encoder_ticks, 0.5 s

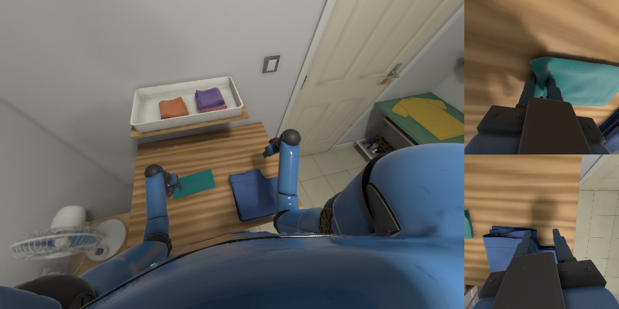R joints 20 5 116 10 -103 -27, 490 -326 943, 34 6 -94, 18 -98 0, 45. L joints 4 10 81 10 -91 0, 498 206 776, 1 -17 -98, 8 -98 17, 27. Torso joints 716. Base. Camera 98 -18 1629, 53 -14 -84, -26 -97 0
2279,2099,3370,2165,876,1746,45,2094,2161,2966,2162,1017,2053,27,716,0,0,2048

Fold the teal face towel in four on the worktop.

2278,2100,3370,2164,876,1747,45,2091,2160,2963,2161,1023,2055,19,716,0,0,2048
